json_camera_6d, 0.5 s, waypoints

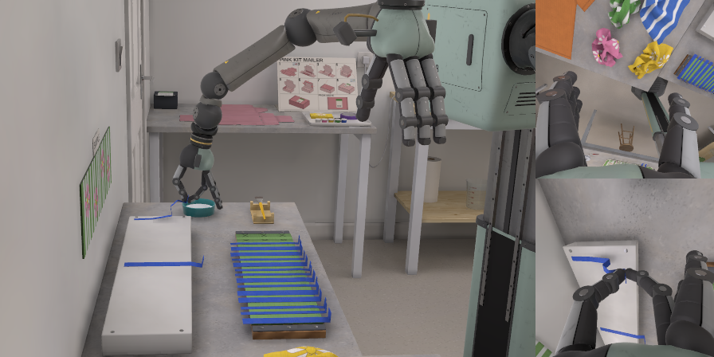R -218 49 2035, -25 94 24, 96 22 16, 0, tips 0 -7 143, 23 89 140, 0 7 146, -23 89 140. L 165 -77 989, -3 96 27, -40 -26 88, 126, tips 0 76 145, 23 -74 147, 0 -74 147, -23 -74 147. Base. Camera 720, 3 -96 -27
{"right": {"position": [-0.218, 0.049, 2.035], "rotation": [-0.099, -0.272, 0.957, 0.963, 0.215, 0.161], "gripper": 0.000, "thumb": [0.000, -0.007, 0.143], "index": [0.023, 0.089, 0.140], "middle": [0.000, 0.007, 0.146], "ring": [-0.023, 0.089, 0.140]}, "left": {"position": [0.165, -0.077, 0.989], "rotation": [-0.917, 0.084, -0.390, -0.398, -0.262, 0.879], "gripper": 0.126, "thumb": [0.000, 0.076, 0.145], "index": [0.023, -0.074, 0.147], "middle": [0.000, -0.074, 0.147], "ring": [-0.023, -0.074, 0.147]}, "base": [0.000, 0.000, 0.000]}

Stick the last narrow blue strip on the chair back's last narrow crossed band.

{"right": {"position": [-0.260, -0.029, 2.008], "rotation": [-0.099, -0.272, 0.957, 0.963, 0.215, 0.161], "gripper": 0.000, "thumb": [0.000, 0.002, 0.139], "index": [0.023, 0.083, 0.143], "middle": [0.000, -0.012, 0.137], "ring": [-0.023, 0.089, 0.140]}, "left": {"position": [0.165, -0.077, 0.989], "rotation": [-0.917, 0.084, -0.390, -0.398, -0.263, 0.879], "gripper": 0.126, "thumb": [0.000, 0.076, 0.145], "index": [0.023, -0.074, 0.147], "middle": [0.000, -0.074, 0.147], "ring": [-0.023, -0.074, 0.147]}, "base": [0.000, 0.000, 0.000]}
